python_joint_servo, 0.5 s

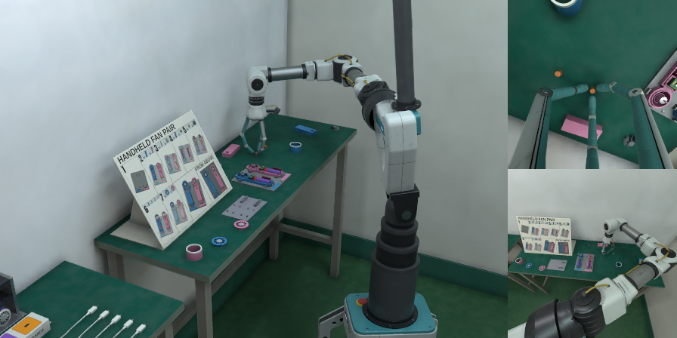R joints 68 88 -63 92 -91 86 125, 460 -530 20, 0 0 -100, 52 86 0, 19, tips 0 -17 200, 14 8 200, -13 8 200. Torso joints 243. Base. Camera 551 1823 1097, -3 -90 -44, -100 3 0
arm.servo_j([1.178, 1.530, -1.105, 1.607, -1.596, 1.506, 2.186])
arm.gripper.move(0.019)
arm.move_thumb(0.000, -0.017, 0.200)
arm.move_index(0.014, 0.008, 0.200)
arm.move_middle(-0.013, 0.008, 0.200)
torso.move(0.243)
base.move(0.000, 0.000, 0.000)

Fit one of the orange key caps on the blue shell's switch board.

arm.servo_j([1.165, 1.528, -1.113, 1.604, -1.598, 1.485, 2.185])
arm.gripper.move(0.018)
arm.move_thumb(0.000, -0.015, 0.200)
arm.move_index(0.013, 0.007, 0.200)
arm.move_middle(-0.012, 0.007, 0.200)
